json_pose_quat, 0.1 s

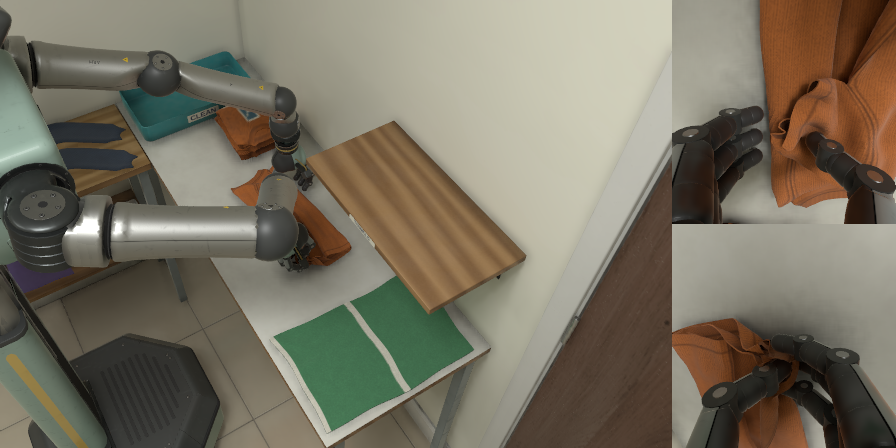R 556 -155 784, 24 0 -97, -97 0 -24, 0, tips 0 -2 140, 23 -2 142, 0 15 148, -23 -2 141. L 656 69 790, 2 -1 -100, -100 -2 -2, 40, tips 0 30 145, 23 -28 146, 0 -28 146, -23 -27 146. Base. Camera 120 -1015 2130, 33 53 -78, 85 -52 1
{"right": {"position": [0.556, -0.155, 0.784], "rotation": [0.086, -0.701, 0.703, -0.086], "gripper": 0.000, "thumb": [0.000, -0.002, 0.140], "index": [0.023, -0.002, 0.142], "middle": [0.000, 0.015, 0.148], "ring": [-0.023, -0.002, 0.141]}, "left": {"position": [0.656, 0.069, 0.790], "rotation": [0.006, -0.713, 0.701, -0.012], "gripper": 0.040, "thumb": [0.000, 0.030, 0.145], "index": [0.023, -0.028, 0.146], "middle": [0.000, -0.028, 0.146], "ring": [-0.023, -0.027, 0.146]}, "base": [0.000, 0.000, 0.000]}

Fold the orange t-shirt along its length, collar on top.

{"right": {"thumb": [0.000, 0.013, 0.132], "index": [0.023, -0.004, 0.141], "middle": [0.000, -0.004, 0.140], "ring": [-0.023, -0.004, 0.141]}, "left": {"position": [0.656, 0.069, 0.787], "rotation": [0.005, -0.713, 0.701, -0.011], "ring": [-0.023, -0.028, 0.146]}}
